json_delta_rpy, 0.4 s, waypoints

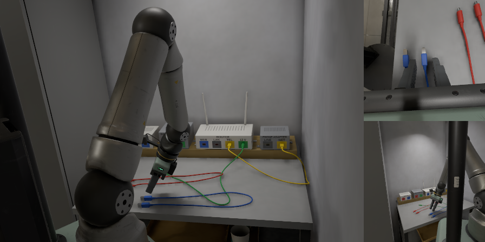R 300 294 52, -37 34 -87, 67 74 0, 28. Base. Camera -162 -590 621, 54 77 -34, 80 -60 -10

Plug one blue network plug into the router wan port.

{"arm": {"position": {"x": -6.6, "y": 5.2, "z": -34.2}, "rotation": {"roll": 0.1, "pitch": 0.2, "yaw": -0.7}}, "base": {"forward": -0.1, "left": 0.1, "turn_left": 0.0}}
